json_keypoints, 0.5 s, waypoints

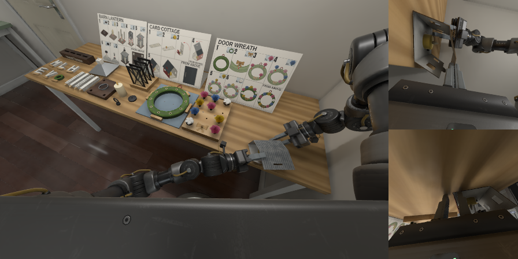R 418 -379 796, -3 62 -79, -100 -6 -1, 21. L 323 -267 861, 19 -98 1, -8 0 100, 0. Base. Camera 120 2 1350, 56 1 -83, 1 -100 0
{"right": {"points": [421.7, -453.4, 890.0, 438.4, -378.0, 795.8, 397.0, -380.6, 795.6]}, "left": {"points": [300.0, -148.8, 859.6, 322.2, -266.6, 871.1, 323.8, -266.5, 851.0]}, "base": [0.0, 0.0, 0.000]}

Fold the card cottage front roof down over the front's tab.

{"right": {"points": [421.7, -453.0, 885.0, 438.6, -378.0, 790.5, 397.3, -380.6, 790.2]}, "left": {"points": [300.6, -149.9, 847.8, 320.6, -267.6, 863.3, 325.3, -267.7, 843.8]}}
